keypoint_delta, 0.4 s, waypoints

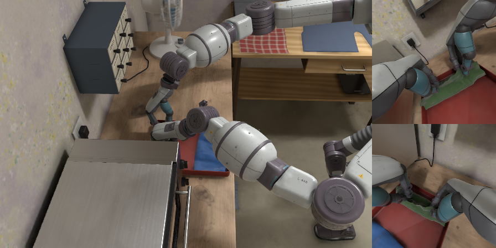R -119 975 877, 30 90 -31, -95 29 -8, 0, tips 21 51 151, 31 67 154, 6 65 152. L -120 963 766, -14 99 9, 98 15 -9, 0, tips 22 -49 154, 32 -64 155, 7 -61 153. Base. Camera 1855, -3 74 67, 100 4 0

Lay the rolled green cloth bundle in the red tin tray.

R501506500t503516494i499487495m500498499 L502509500500501500500500500t502475490i497518492m500504498 B500500500
